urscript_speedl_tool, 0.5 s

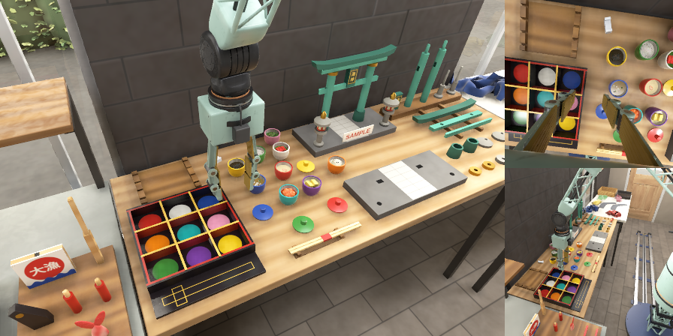R -41 586 607, 0 100 0, 90 0 43, 72. Base. Camera 1468, 1 66 75, 100 -1 0

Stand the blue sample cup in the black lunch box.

speedl(in_tool([0.060, 0.146, -0.001, 0.00, 0.00, 0.00]), a=5)
rq_move(151)
set_base([0.000, 0.000, 0.000])
